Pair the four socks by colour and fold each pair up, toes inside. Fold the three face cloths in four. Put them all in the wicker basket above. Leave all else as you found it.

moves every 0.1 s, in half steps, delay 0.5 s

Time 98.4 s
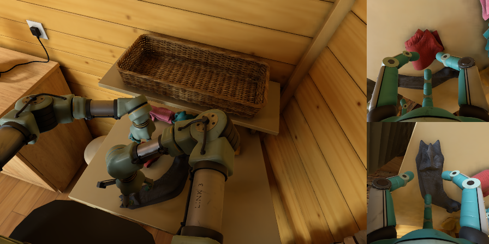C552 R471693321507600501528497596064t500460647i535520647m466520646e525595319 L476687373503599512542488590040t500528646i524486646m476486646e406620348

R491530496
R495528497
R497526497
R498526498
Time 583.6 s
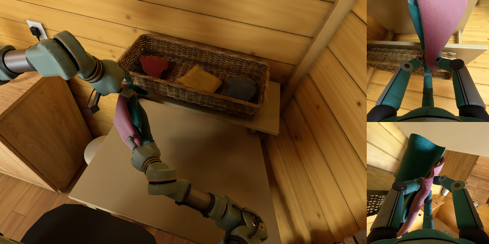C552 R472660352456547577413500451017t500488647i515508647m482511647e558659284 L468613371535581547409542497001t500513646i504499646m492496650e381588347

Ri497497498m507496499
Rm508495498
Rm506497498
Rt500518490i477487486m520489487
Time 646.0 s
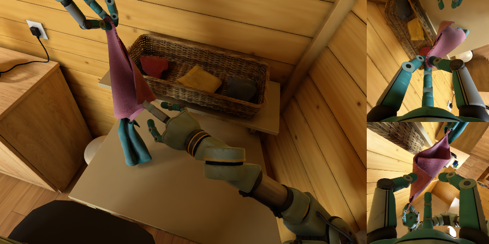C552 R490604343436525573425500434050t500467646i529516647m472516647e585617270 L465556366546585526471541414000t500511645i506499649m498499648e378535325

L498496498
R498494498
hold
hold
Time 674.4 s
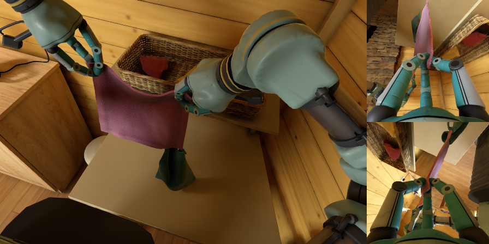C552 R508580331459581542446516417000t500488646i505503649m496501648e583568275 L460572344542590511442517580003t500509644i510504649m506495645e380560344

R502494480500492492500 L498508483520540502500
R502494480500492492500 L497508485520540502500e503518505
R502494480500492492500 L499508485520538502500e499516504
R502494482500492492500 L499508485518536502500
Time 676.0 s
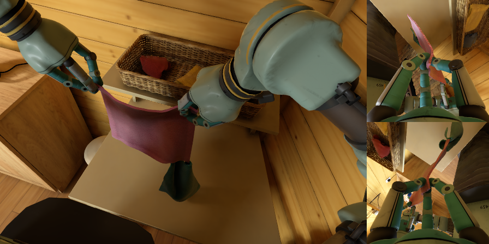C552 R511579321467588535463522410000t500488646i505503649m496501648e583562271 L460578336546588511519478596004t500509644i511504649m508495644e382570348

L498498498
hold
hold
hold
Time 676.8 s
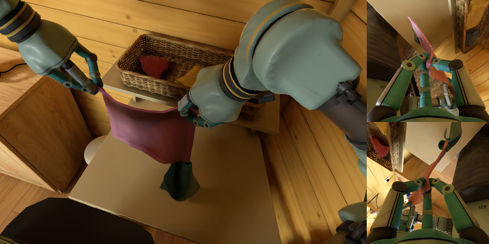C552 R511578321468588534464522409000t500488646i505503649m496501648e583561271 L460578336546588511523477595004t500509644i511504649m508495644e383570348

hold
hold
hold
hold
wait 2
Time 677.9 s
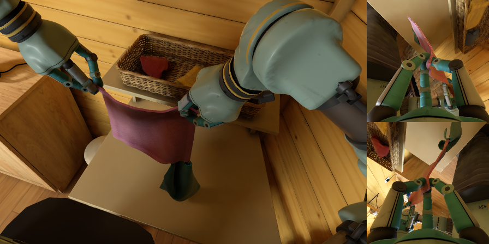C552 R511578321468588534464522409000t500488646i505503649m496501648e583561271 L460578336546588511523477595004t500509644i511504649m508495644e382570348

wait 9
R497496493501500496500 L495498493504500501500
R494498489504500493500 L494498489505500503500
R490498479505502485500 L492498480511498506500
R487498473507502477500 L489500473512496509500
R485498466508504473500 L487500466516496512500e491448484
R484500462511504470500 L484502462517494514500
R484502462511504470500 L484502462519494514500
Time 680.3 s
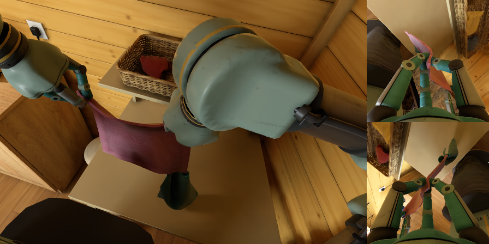C552 R508580312494590543469539413000t500488646i505503649m496501648e576547270 L456580327535590527522464591004t500509644i511503650m508494644e381555343

R501554504 L502554502
R501554506e509548526 L503554507e506558520
R502552511 L502554511e506562520
R505552515502500500500 L504554517
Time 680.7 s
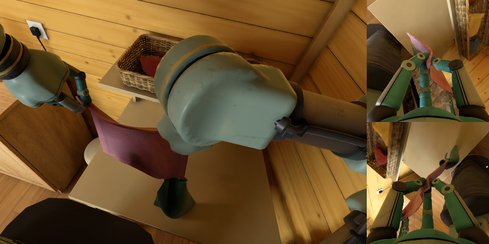C552 R508583311497590544470541414000t500488646i505503649m496501648e575546271 L456583326532590530522462590004t500509644i511503650m508494644e382555343

R506554522 L506554522502500498500
R509556526 L509554526
R510556531504500499500 L510556531503500497500
R511556535 L509556533
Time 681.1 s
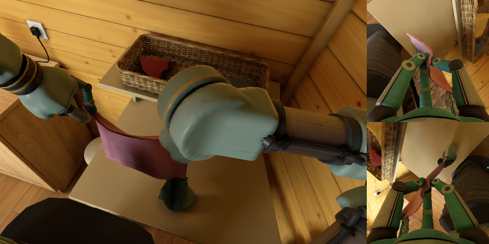C552 R508592312497590544470541414000t500488646i505503649m496501648e577551274 L456592327532590530522462590004t500509644i511503650m508494644e383562346

R511556535504500499500 L509558535503500497500
R509556535e506548510 L509556535e501590504
R509556535504500501500e507576514 L511556535e505592503
R509556535e505584513 L511556535502500498500
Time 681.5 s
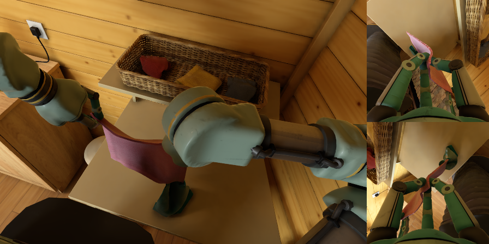C552 R509601315497590544470541414000t500488646i505503649m496501648e578560278 L457601331533590530522462590004t500509644i511503650m508494644e383572348

R511560535504500501500 L511560535
R512562537 L512562537505500497500
R514566540504500499500 L512566539
R512566539504500499500 L512566541505500497500
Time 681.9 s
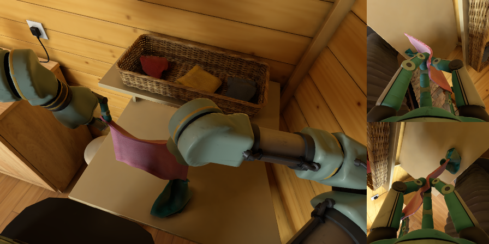C552 R511611322497589546470543415000t500488646i505503649m496501648e580570281 L459611337534589531521460589004t500509644i511503650m508494644e383585350

R512566539 L512566539
R510560537504500501500 L510560537e508598473
R509552533504500501500 L509552533502500498500
R507540524 L507540524
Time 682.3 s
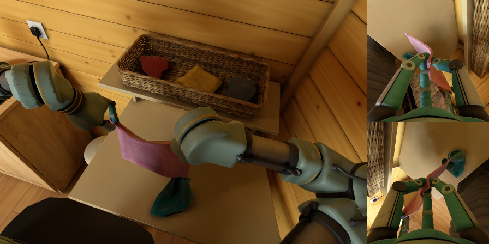C552 R513621328497588547470544415000t500488646i505503649m496501648e580583282 L461621344535588532521460589004t500509644i511503650m508494644e383600349

R504526517 L505526515
R502514509 L503514507502500498500
R500504502 L500504502
hold
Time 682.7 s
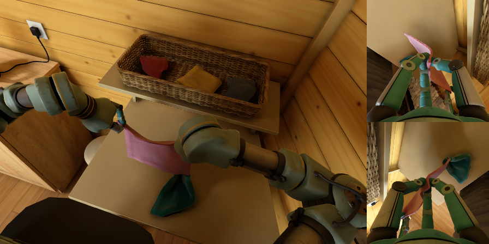C552 R515632335497587548470545416000t500488646i505503649m496501648e580595282 L463632351536587533521458588004t500509644i511503650m508494644e384615345

hold
hold
hold
R498496498
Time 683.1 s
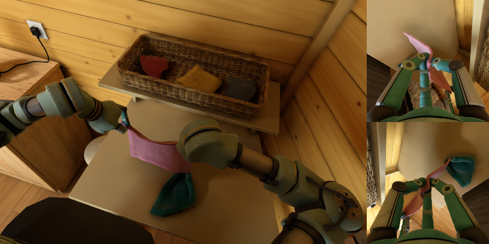C552 R516638339497587549470546417000t500488646i505503649m496501648e580602281 L465638354536587534521457588004t500509644i511503650m508494644e385624342

Re497508503 L498496498e503504503
Re497508505 Le503502507
R498496498e499510506 Le504502511
Re498508508 Le503500515
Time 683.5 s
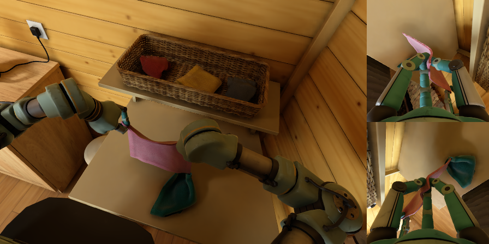C552 R516638339497587550470546417000t500488646i505503649m496501648e580602281 L465638355537587534520457588004t500509644i511503650m508494644e385625342

Re500508508 L500494498e504500517
Re498508508 Le504498519
Re498510508 Le504498517
Re498510508 L498496498e503500515
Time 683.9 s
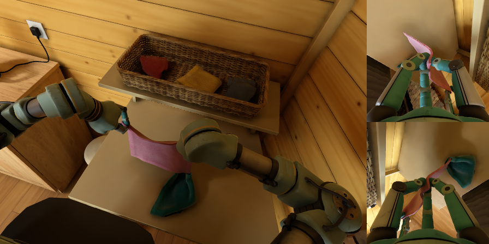C552 R516638339497587549470546417000t500488646i505503649m496501648e580603281 L465639355537587534520457588004t500509644i511503650m508494644e385625342

Re499510506 Le503502513
Re497510505 Le504504511
R498498498e497510505 Le504504509
Re497510503 Le503504507
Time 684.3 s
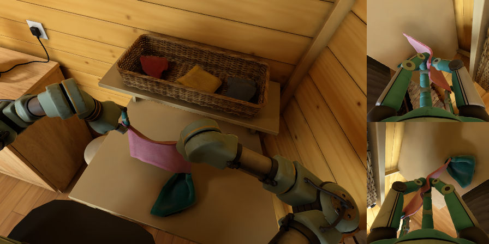C552 R516638339497587550470546417000t500488646i505503649m496501648e580604282 L465639355537587534520457588004t500509644i511503650m508494644e385624345

L498498498
hold
hold
hold
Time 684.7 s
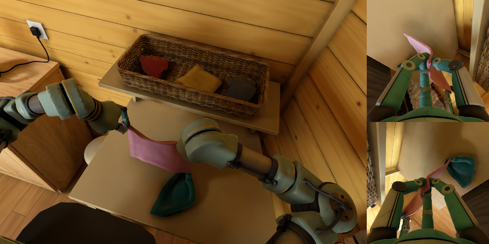C552 R516638339497587550470546417000t500488646i505503649m496501648e580605283 L465639355537587534520457588004t500509644i511503650m508494644e385624348

hold
R498506500 L500504500
R500512502502500498500 L500512502
R499524504 L501524504500500498500
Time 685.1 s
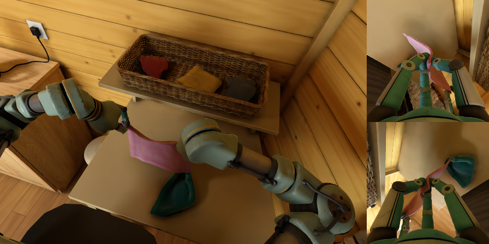C552 R516638339497587550470546417000t500488646i505503649m496501648e580606283 L465638355537587534520457588004t500509644i511503650m508494644e385623349

R501532506 L501532506
R502540509502500500500 L500540508502500498500
R504544511504500501500 L501542513504500499500
R507544516506500499500 L503544515505500497500
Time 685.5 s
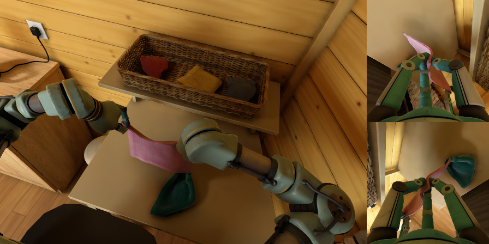C552 R516639339497587550470547417000t500488646i505503649m496501648e580606283 L465639355537587534520457588004t500509644i511503650m508494644e385624348

R508544520506500499500 L506542522505500495500e509576475
R509544526508500500500 L508544528505500495500e517584471
R509544533508500500500 L509544535506500493500
R512546539510500500500 L510546539508498493500
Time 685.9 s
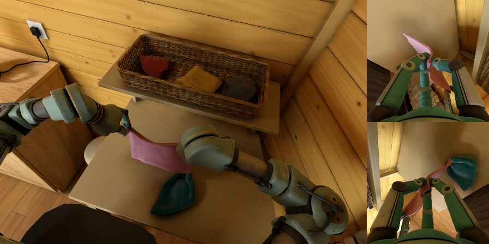C552 R517644341497586551470548417000t500488646i505503649m496501648e580610283 L465645356537586534520457588004t500509644i511503650m508494644e385630347

R513546542510500500500 L512548539508498493500
R513550542510500500500 L511550543508498493500
R513550544510500500500 L513550544508500493500
R513552546508500500500 L512552548508500493500e529574453
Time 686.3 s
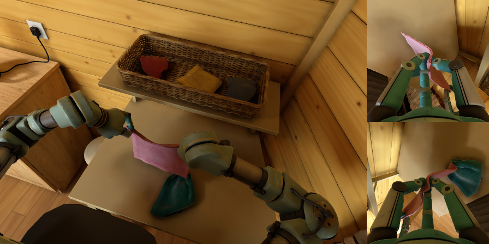C552 R518652345497584553470550419000t500488646i505503649m496501648e580619282 L466652360539584536519454587004t500509644i511503650m508494644e386641344

R514554550508500500500 L514554548508500493500
R516554550508500500500 L514556550508500493500
R517556553510500500500 L515556552508500493500
R517556553510500500500 L515556554508500493500
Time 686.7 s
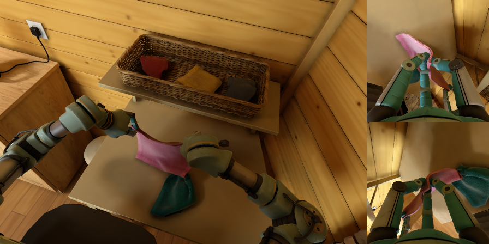C552 R520660352497582558470554422000t500488646i505503649m496501648e579628280 L468660368542582539517450585004t500509644i511503650m508494644e389654338

R517558555510500500500 L515556554
R517558555508502500500 L515558554505500495500
R517558555508502500500 L517558555507500495500e522522482
R515558554 L515560554505500495500e524518485
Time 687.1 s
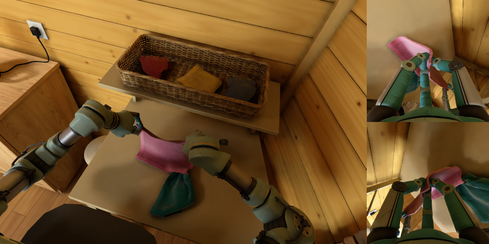C552 R523670361497579561470558424000t500488646i505503649m496501648e576637279 L471670376545579542515447583004t500509644i511503650m508494644e393665330

R515558552506500501500 L515558554505500495500
R515554552 L515554554
R517554553 L515554552
R515554552 L516552550
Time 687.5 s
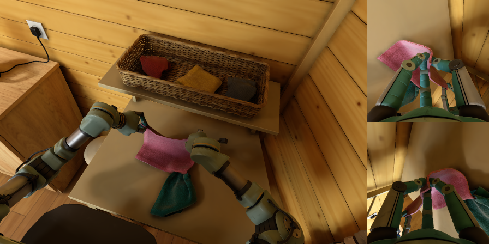C552 R526679370497576565470561427000t500488646i505503649m496501648e573644279 L474679386547576544514444582004t500509644i511503650m508495644e395670326

R516552550 L514552550
R513550546 L512550548
R513548544 L513548544
R512546541 L512546541
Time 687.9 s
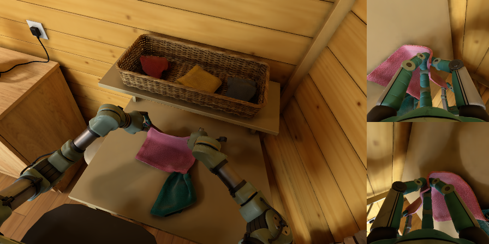C552 R529689380496574567470563428000t500488646i505503649m496501648e569649280 L476690395549575545513443581004t500509644i511503650m508495644e399672324

R512544539 L510544539
R511538533 L509540533
R507530526 L507530524
R505518513 L503518515
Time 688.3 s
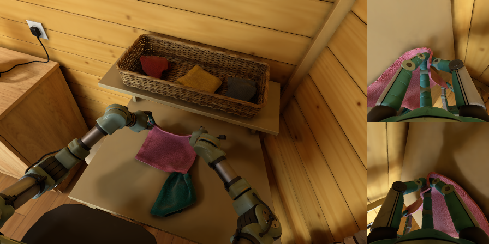C552 R531699388496574567470563428000t500488646i505503649m496501648e564652284 L479699404549574545513442581004t500509644i511503650m508495644e403671326

hold
hold
hold
hold
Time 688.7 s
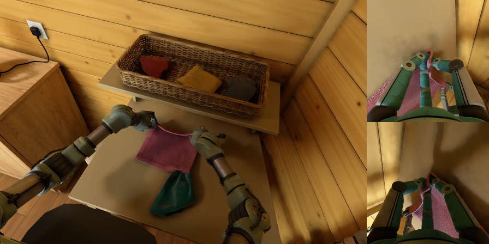C552 R533706395496574567470563429000t500488646i505503649m496501648e558653288 L481706411549574545513442581004t500509644i511503650m508495644e408668328

hold
hold
L500496498
hold
hold
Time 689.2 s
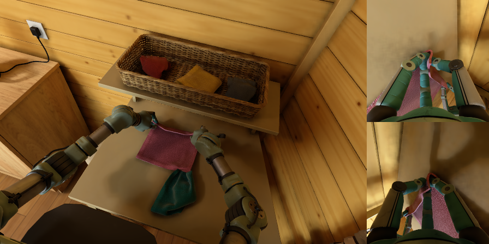C552 R534708396496574567470563429000t500488646i505503649m496501648e556653290 L481708412549574546513442581004t500509644i511503650m508495644e410667329

hold
R498496500t500533476i457475451m541478453 L498494498t500472479i452519451m529525459
R498494500t500523484i468481467m530484469 Lt500481487i462514466m520519474
R498492502t500502496i494497490m504499491 L500492500t500501498i488499489m494505495
R500492500t500487500i515509497m483511498 L500492500t500516502i510486496m473493502
R500492502t500484502i519510499m479512500 L500490502t500520504i514484498m468491504
R500492502t500484503i519510501m479512502 L500490500t500519504i514484499m468489505
R500490502t500494501i509505501m490506501 L500490502t500507501i508492501m486495502
R500492502m498501500 L500492502t500500499i502498500m497500500
R502492502t500502499 L500494502t500497499i499500500m503502499
